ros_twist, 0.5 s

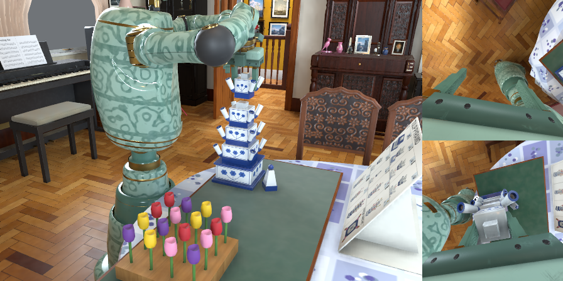R 367 -182 343, 8 18 -98, 89 -46 -1, 54. L 347 340 317, 0 0 -100, 1 -100 0, 110. Base. Camera 219 -1314 568, 3 94 -34, 100 -3 1

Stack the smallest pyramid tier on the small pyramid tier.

right_twist: {linear: {x: -0.003, y: -0.002, z: -0.007}, angular: {x: 0.00, y: -0.02, z: 0.02}}
right_gripper: {position: 0.044}
left_twist: {linear: {x: 0.000, y: 0.000, z: 0.000}, angular: {x: 0.00, y: 0.00, z: 0.00}}
left_gripper: {position: 0.110}
cmd_vel: {linear: {x: 0.000, y: 0.000}, angular: {z: 0.000}}
